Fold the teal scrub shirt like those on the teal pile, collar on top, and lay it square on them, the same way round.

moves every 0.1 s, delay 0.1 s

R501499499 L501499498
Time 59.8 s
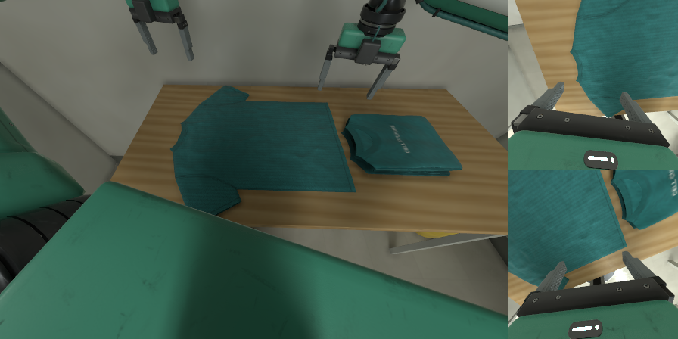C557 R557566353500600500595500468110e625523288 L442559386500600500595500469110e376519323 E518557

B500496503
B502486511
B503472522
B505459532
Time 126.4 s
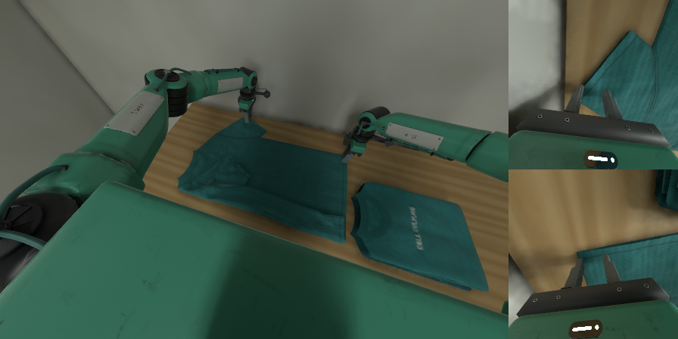C557 R601654366500600500468500405037e635564285 L493654431500600500468500405038e442570357 E518557

R500507500 L495507501
R500506500500500499500 L496505500
L497503499
hold
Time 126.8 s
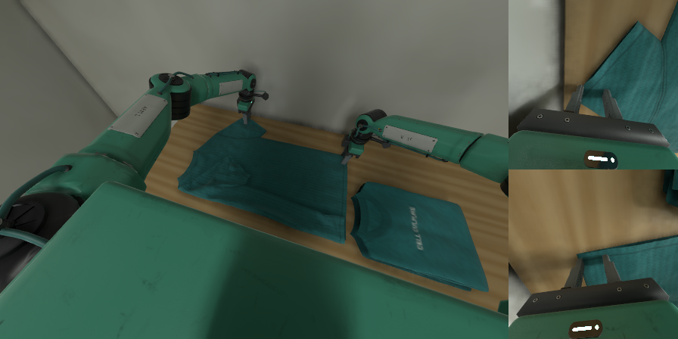C558 R601658367500600500468500405037e633566286 L491658432499600500468500405038e443573357 E518557

L499499499500500500497
R500499499
hold
hold
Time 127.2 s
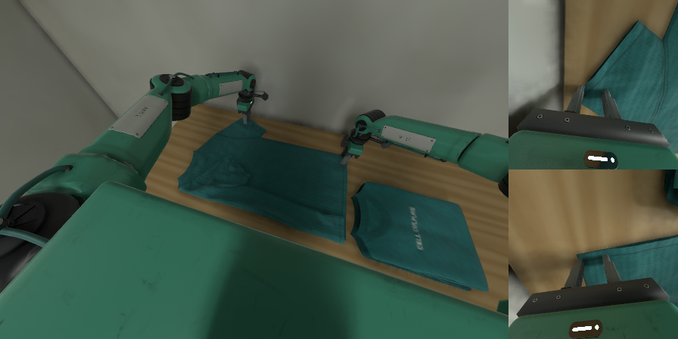C557 R601658367501600500468500405037e633566286 L491658432499600500468500405035e444573357 E518557

hold
R500500499 L499500498
R500501499
R499502499 L499501498
R499503499
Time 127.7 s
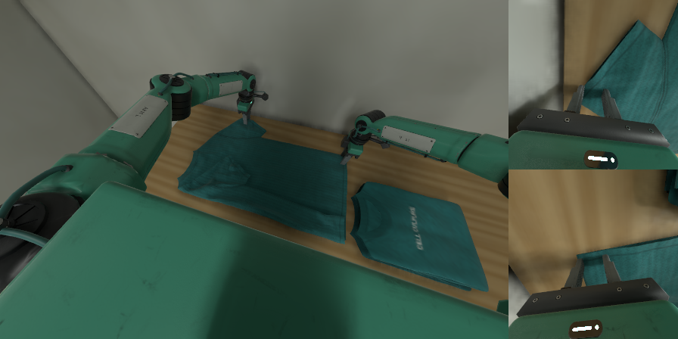C557 R601658367501600500468500405037e633566286 L491658432499600500468500405035e444573357 E518557

L500502498
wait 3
L500503498
hold
R499502499500500500495 L499502498500500500497
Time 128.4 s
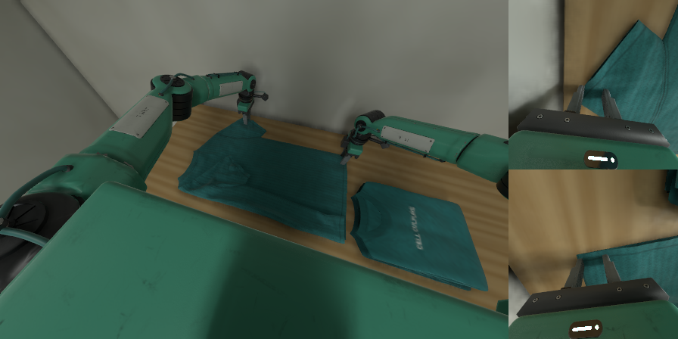C557 R601658368501600500468500405037e633567287 L491658432499600500468500405035e444573357 E518557

R499502498 L499502497
R499502497500500500495 L499503497500500500495
L499503496
R499502497500500500496 L498502496499500500496
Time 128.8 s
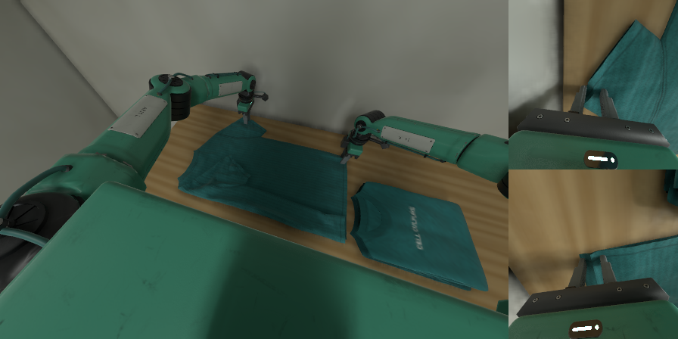C557 R601658367501600500468500405027e633566287 L491658432500600501468500405027e443573357 E518557

R499502496 L498502496
R499503496500500500496 L498502496499500500495
R499502496 L498502495
R499502496500500500495 L498503496500500500496
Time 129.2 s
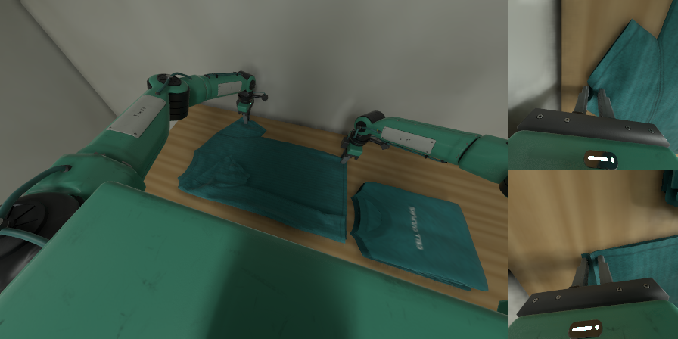C557 R601658366501600500468500405019e634566286 L490658431500600500468500405018e442573357 E518557

L499502496
R499503497500500500496 L499502496500500500495
R499503496 L498502496
R499503496499500500497 L498502496499499500497
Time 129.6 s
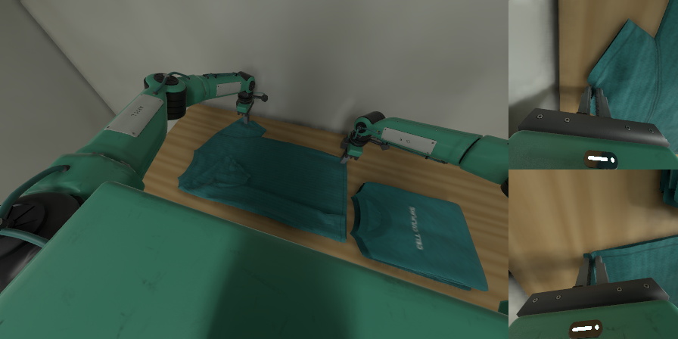C557 R600658366501600500468501405010e634566286 L490658430500600500468500405010e440572357 E518557

R499502496 L498503496
R500503496 L499502496
R500503496 L498502496
R500503496
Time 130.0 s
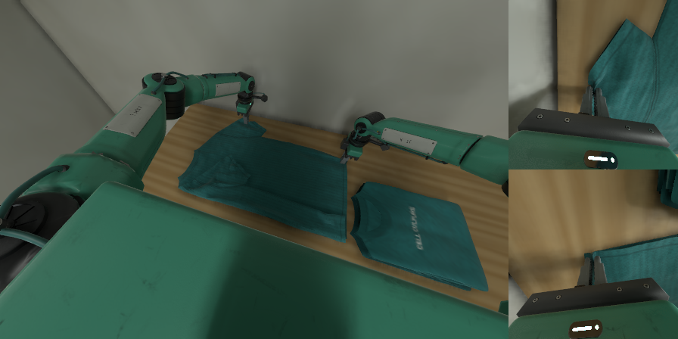C557 R600658365501600500468500405006e634566285 L490658429500600500468500405005e439572357 E518557

L499502497
R500502497
hold
R500503498
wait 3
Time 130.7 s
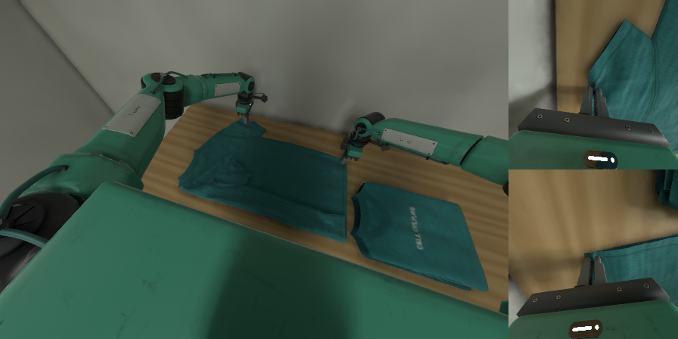C557 R600658364501600500468500405006e635566285 L490658429500600500468500405005e439572357 E518557

R500502498
R500500497 L498497496
R499498496 L497491493500501500500
R499495496500500501500 L497486491
R498492495 L497482490
R498491495 L497481488
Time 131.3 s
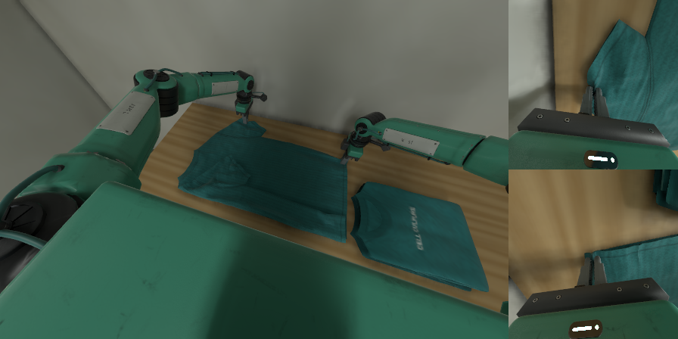C558 R600657363500600499468499405006e635565284 L489655427500600500467500405005e434569357 E518557

R499491495 L496481487
R499492494 L495482485
R498492493 L494481483
R497491492 L493481481e483487498
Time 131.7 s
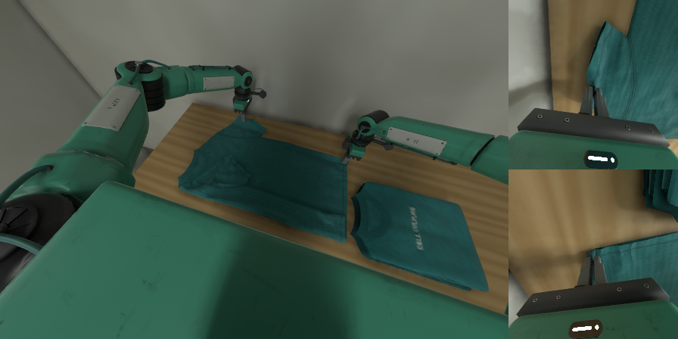C558 R599654361500600500468499405006e637564283 L488648422500600500468500405005e427564357 E518557

R496491491 L494480479e484486498
R497492490 L494480478e484485497
R497492489 L493480478e484488497
R497492489 L492481477
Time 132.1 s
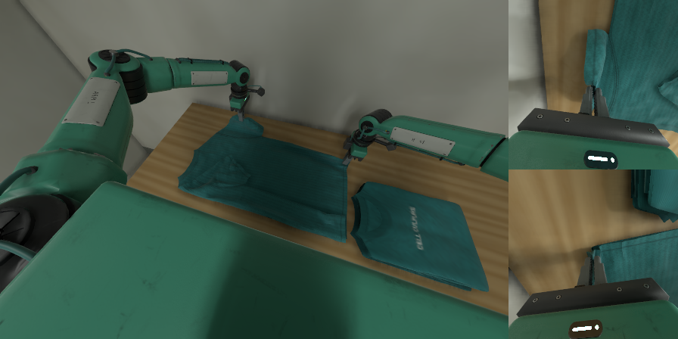C557 R598651358500600500468500405006e639561280 L485640414500600500467500405005e418558355 E518557

R496492489 L493481477
R497491490501500500500 L494479478500500500500
R497492490502500500500 L494480478501500500500
R497492490502500499500 L493481479502500500500
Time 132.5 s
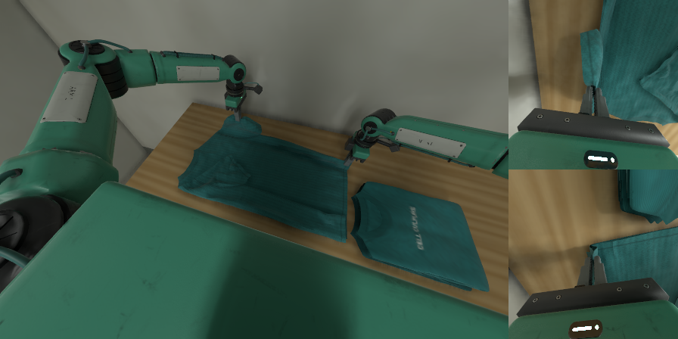C557 R597647354500600500468500405006e641559278 L482632405500600500468500405005e409552352 E518557

R497492491502500499500 L493482479502500499500
R497493491502500499500 L494482480502500499500
R497494492502500499500 L494483481502500499500e487489493
R497494492502500500500 L495484482502500500500e489491494
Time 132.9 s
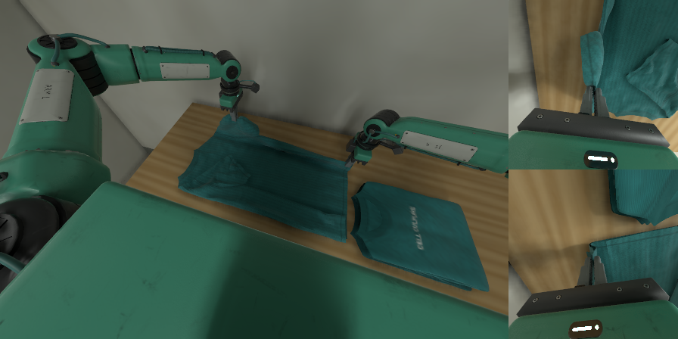C557 R596645351501600503468503405006e644557275 L480624397501600504468504405005e400549349 E518557

R498494492502500500500 L495485482502500500500e489494494
R499494492502500499500 L496487483e489496494
R498495493502500499500 L496488485501500499500e492496495
R498495494 L496489487501500499500e492497495
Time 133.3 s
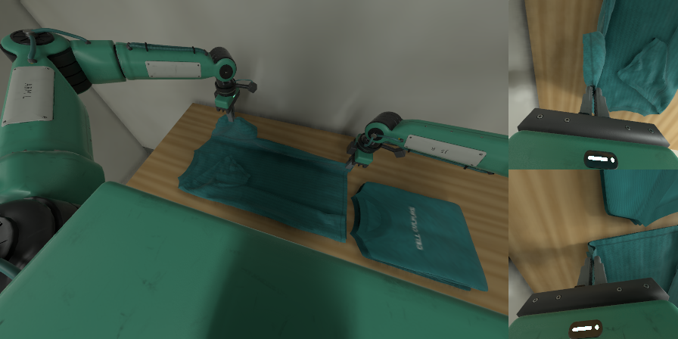C557 R595643348502600506468506405006e645556272 L478619390502600507468507406005e395546346 E518557

R498496494501500500500 L496490488e494497496
L498494492
R500499498501500500500
hold
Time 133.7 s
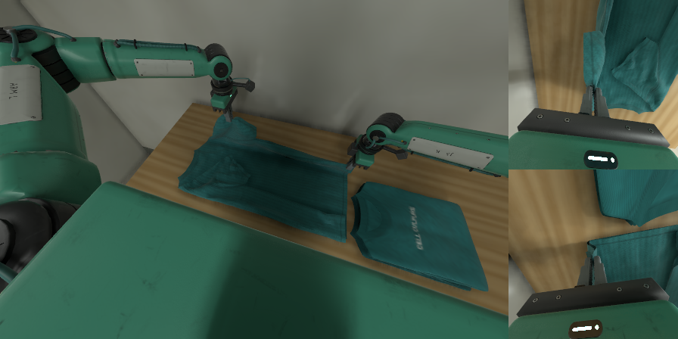C557 R594642346502600508468508406006e646555271 L476615385503600508468508406005e391544344 E518557

L500499499
hold
hold
hold
hold
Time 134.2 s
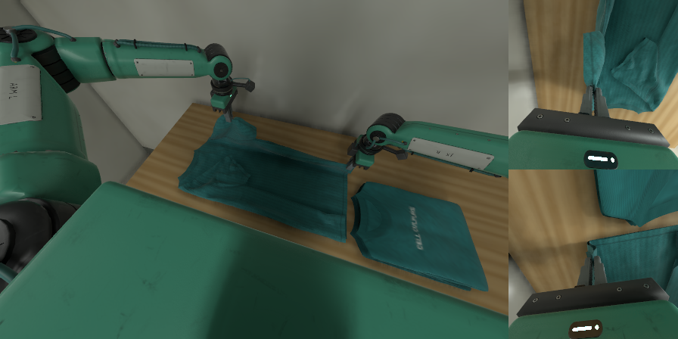C557 R594642346502600508468508406006e646555270 L476615385503600508468508406005e391544344 E518557

L500499499501500500500
hold
L500500498
R499499498502500499500 L498502495502500499500
R499500498503500498500 L497505492504500499500
